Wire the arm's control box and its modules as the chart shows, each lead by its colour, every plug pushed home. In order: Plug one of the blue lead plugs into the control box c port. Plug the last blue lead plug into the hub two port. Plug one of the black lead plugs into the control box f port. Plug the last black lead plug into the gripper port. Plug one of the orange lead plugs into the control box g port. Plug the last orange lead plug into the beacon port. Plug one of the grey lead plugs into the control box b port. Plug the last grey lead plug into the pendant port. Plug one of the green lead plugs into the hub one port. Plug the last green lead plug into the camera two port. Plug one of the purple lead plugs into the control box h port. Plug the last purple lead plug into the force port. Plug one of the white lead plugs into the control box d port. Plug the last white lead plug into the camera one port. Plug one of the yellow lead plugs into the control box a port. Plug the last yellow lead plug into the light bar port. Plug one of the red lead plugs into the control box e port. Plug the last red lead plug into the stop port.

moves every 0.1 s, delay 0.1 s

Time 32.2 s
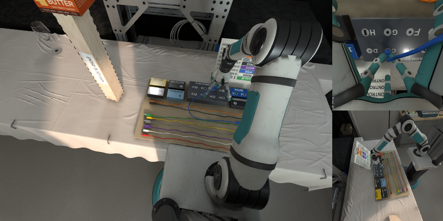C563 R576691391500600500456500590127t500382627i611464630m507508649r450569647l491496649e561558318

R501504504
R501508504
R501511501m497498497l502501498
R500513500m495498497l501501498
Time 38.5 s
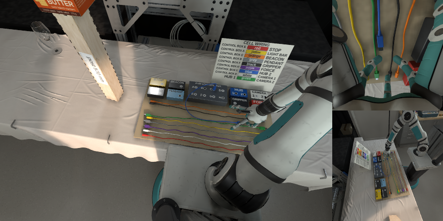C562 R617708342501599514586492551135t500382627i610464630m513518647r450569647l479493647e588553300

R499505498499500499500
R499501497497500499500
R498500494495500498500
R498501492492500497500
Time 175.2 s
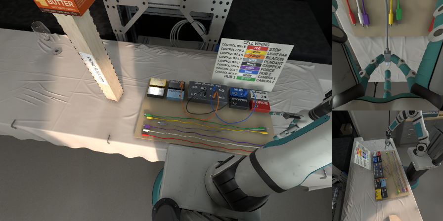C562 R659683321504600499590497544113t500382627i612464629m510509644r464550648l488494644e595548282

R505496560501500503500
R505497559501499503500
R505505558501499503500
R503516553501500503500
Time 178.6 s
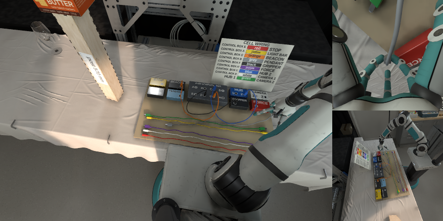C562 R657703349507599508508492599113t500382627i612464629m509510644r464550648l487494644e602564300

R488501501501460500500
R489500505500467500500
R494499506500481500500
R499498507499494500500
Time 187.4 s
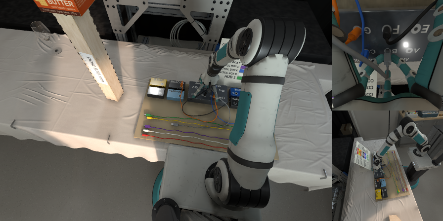C563 R562697396502599513457489590113t500381627i612464629m510509644r464550648l488493644e554559320

hold
R501503499
hold
hold
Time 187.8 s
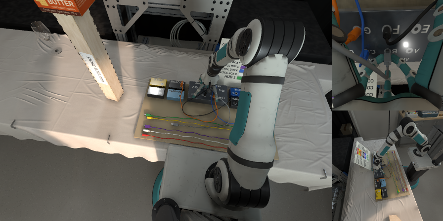C562 R562697396502599514457489590113t500381627i612464629m510508643r464550648l489493644e554559320

R500499498
R500495498
R500496498496499500500
R501498498492498501500
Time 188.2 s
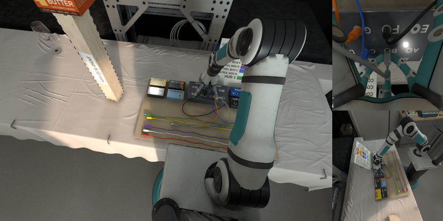C563 R561696396502599513457489590113t500381627i612464629m510509644r464550648l488493644e554558320

R501501500493498501500
R501501501
R501502501
R501502500
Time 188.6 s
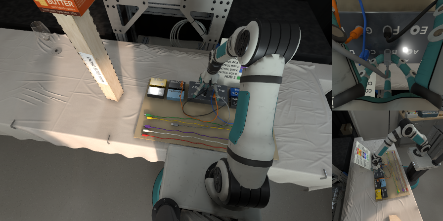C563 R561697396501600505455496589113t500381627i612464629m510509644r464550648l488493644e555561322

R501503500
R501503500
hold
R501502499
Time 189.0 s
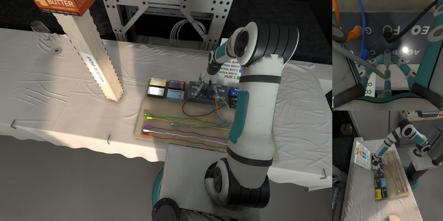C563 R562698396501600505456496589113t500381627i612464629m510509644r464550648l488493644e555562323

hold
hold
Rm494496500r501498499l506505500
Rm490491492l512507492
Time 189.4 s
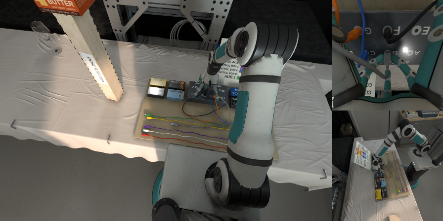C563 R562698396501600505456496589113t500381627i612464629m510509644r464549647l488493645e555562323

hold
hold
Rl511507492
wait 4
R500504499
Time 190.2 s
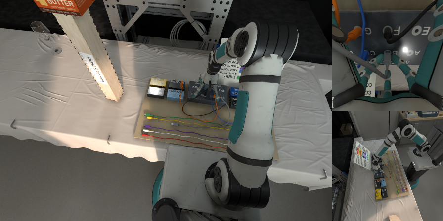C563 R562698396501600505455496589111t500381627i612464629m510508644r465548647l489493644e555562323

R500508499
R500510499
R501510498
R501510498
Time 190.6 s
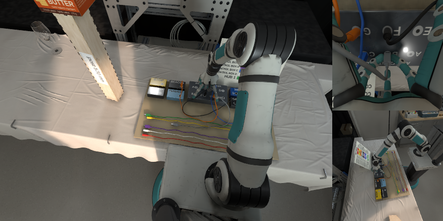C562 R562700397501600505456496589111t500381626i612464629m510508643r465548647l489492644e555563324

R500509498
R500509498
R500508499
R500505498
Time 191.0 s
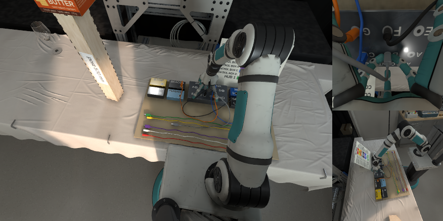C562 R562701397501600505456496590111t500381626i612464629m511507642r465548647l490492642e555564325

R500502498
R501502498
R501502498
hold
hold
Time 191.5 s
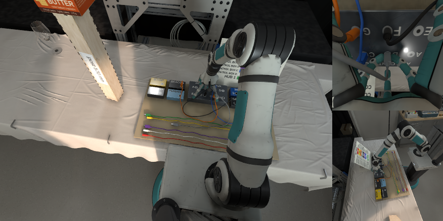C563 R562700397501600505456496589111t500381626i612464629m511507643r465548647l489492643e555563324

Rm504505500r493510500l494498500
Rm503506500r494509500l494499500
Rm503506500r494508500l493499500
Rm503506500r496506500l493499500
Rm503506500l493499500
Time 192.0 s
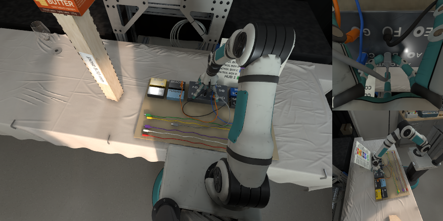C563 R562701396501600505456496589123t500381626i612464629m514513642r458558647l484491642e555564324

Rm504505499r497504500l494499499
Rm504505499r497504500l494497499
Rm504505500r497504500l493495500
Rm502502500r497504500l492492502
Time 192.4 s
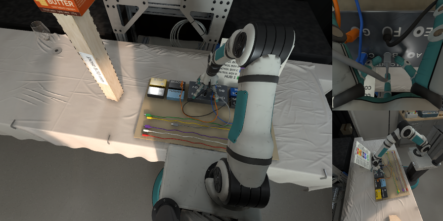C563 R562701396501600505455496589131t500381626i612464629m517518641r455562647l479491640e555564324

Rr497504500l493491504
Rm500499500r497504500l499493503
Rr497504500l504495502
R501499498l508497501
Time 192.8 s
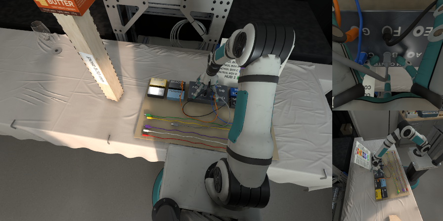C563 R562701396501600505455496589137t500381626i612464629m519519641r451567647l475487642e555564324

R501492496499500501500l507498501
R500484495497500501500l507501500
R500480496497500501500l503502499
R500481497497500501500m498499502l498505500
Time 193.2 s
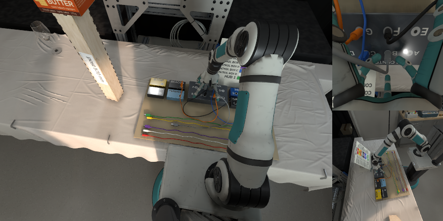C563 R561695395500600502455499589138t500382627i612464629m519519641r450569647l483487643e555561322

R501488498m494497501l496505502
hold
Rm495497501l498502503
hold
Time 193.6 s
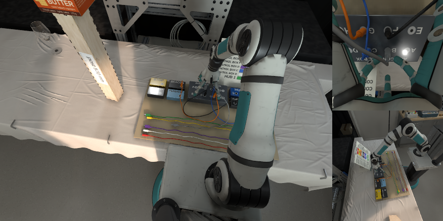C563 R561693395500600500455500589134t500382627i612464629m513517642r450569647l479492646e555560321

Rm499500502
Rm500501503l500501500
Rm501502503
hold
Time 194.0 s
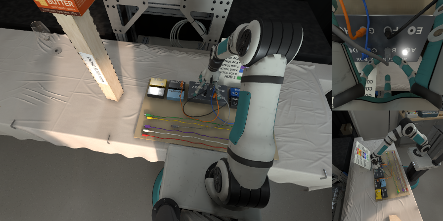C563 R561693395500600500455500589134t500382627i612464629m513517645r450569647l479493647e555560321

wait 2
Rm498498500l502501500
Rm496495500l506502500
Rm496495500l506502500
Rm496495500l506502500
Rm496495500l506502500
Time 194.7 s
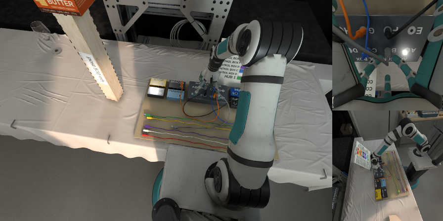C563 R561693395500600500455500589132t500382627i612464629m510514647r450569647l484495647e555560321

Rm496495500l506502500
Rm496495499l506502499
Rl504501500
Rm498496499l503501499
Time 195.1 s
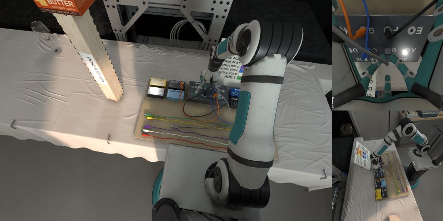C563 R561693395500600500455500589128t500382627i612464629m507509647r450569647l489497647e555560321

Rm496494499l506502499
Rm496494498l508503497
Rm494493497l508504497
Rm492493494l510506494
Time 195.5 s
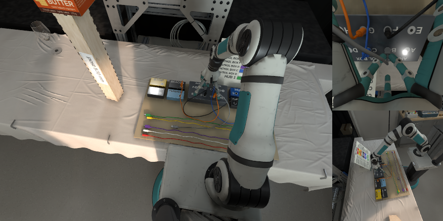C563 R561692395500600500455500589127t500382627i612464629m507507648r450570647l491496648e555560321

Rm492494495l509507494
R500502499m493497496l507508495
R500503499
R501504499
